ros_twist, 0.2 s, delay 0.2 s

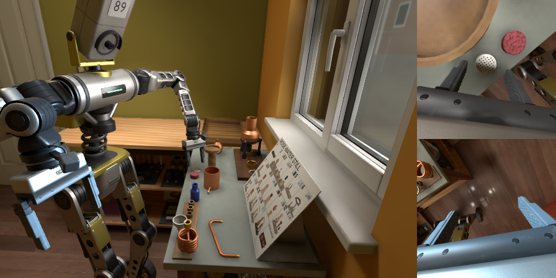R 323 -400 262, 20 0 -98, 0 -100 0, 110. L 284 321 47, 18 -14 -97, -61 -79 0, 68. Base. Camera 695 -657 579, -31 88 -36, 94 34 2

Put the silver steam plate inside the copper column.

right_twist: {linear: {x: 0.000, y: 0.000, z: 0.000}, angular: {x: 0.00, y: 0.00, z: 0.00}}
right_gripper: {position: 0.110}
left_twist: {linear: {x: -0.003, y: 0.001, z: -0.059}, angular: {x: 0.06, y: 0.01, z: 0.00}}
left_gripper: {position: 0.068}
cmd_vel: {linear: {x: 0.000, y: 0.000}, angular: {z: 0.00}}
